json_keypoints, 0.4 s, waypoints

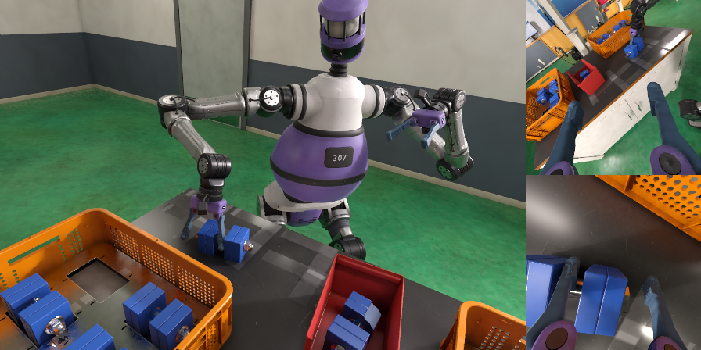R 439 -524 41, 28 -18 -94, -54 -84 0, 100. L 397 72 303, 34 -82 -46, -94 -30 -17, 100. Camera 1124 -555 622, -85 23 -48, 23 97 6
{"right": {"points": [405.7, -501.9, 154.2, 471.5, -473.2, 40.9, 407.1, -574.4, 41.4]}, "left": {"points": [355.7, 170.4, 357.8, 340.4, 54.1, 292.7, 453.2, 89.6, 313.5]}}

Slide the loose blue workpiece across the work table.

{"right": {"points": [427.8, -476.7, 153.8, 483.7, -429.9, 41.2, 451.3, -545.4, 41.1]}, "left": {"points": [355.7, 157.1, 352.9, 340.2, 41.2, 287.1, 453.1, 77.0, 306.9]}}
